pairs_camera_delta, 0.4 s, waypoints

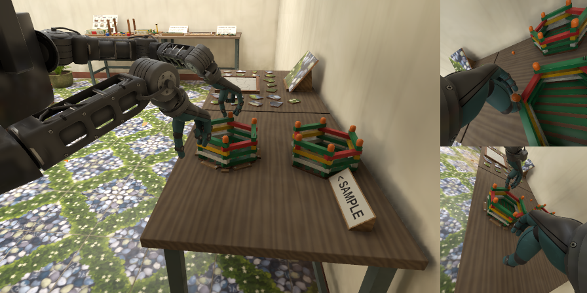R -70 0 683, 1 88 48, 60 -39 70, 61, tips 15 9 125, 23 84 125, 7 84 125, -10 40 66. L 38 -125 993, 1 88 48, -92 20 -35, 28, tips 15 -25 125, 24 -68 125, 6 -68 125, -10 -40 63. Base. Camera 1280, -1 -88 -48

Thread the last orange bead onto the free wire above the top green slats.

R: position x=+0 y=+0 z=+0 rotation rx=-0.1 ry=-0.2 rz=-0.2 thumb thumb_x=+1 thumb_y=-1 thumb_z=+0 index index_x=+0 index_y=+0 index_z=+0 middle middle_x=+0 middle_y=+0 middle_z=+0 ring ring_x=+0 ring_y=+0 ring_z=+0 | L: position x=-1 y=-24 z=-13 rotation rx=+0.0 ry=-0.1 rz=+0.2 grip=-1 thumb thumb_x=+0 thumb_y=+0 thumb_z=+0 index index_x=+0 index_y=+0 index_z=+0 middle middle_x=+0 middle_y=+0 middle_z=+0 ring ring_x=+0 ring_y=+0 ring_z=+2 | base forward=+0 left=+1 turn_left=+0.0
